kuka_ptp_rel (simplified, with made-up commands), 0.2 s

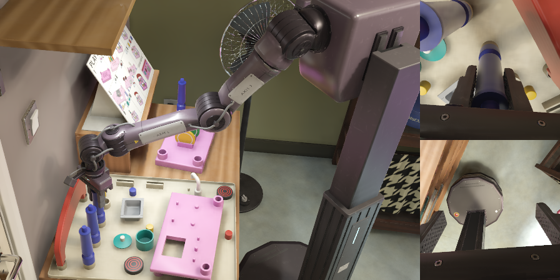R joints 121 44 -112 120 -79 18 164, 410 -169 1220, 0 0 -100, 0 -100 0, 110. L joints 16 29 63 43 9 -76 31, 281 705 876, 0 0 -100, 96 29 0, 32. Torso joints 935. Base. Camera -754 1027 1995, 64 -45 -63, -53 -85 7

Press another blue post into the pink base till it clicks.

L: GRIP(20.0)
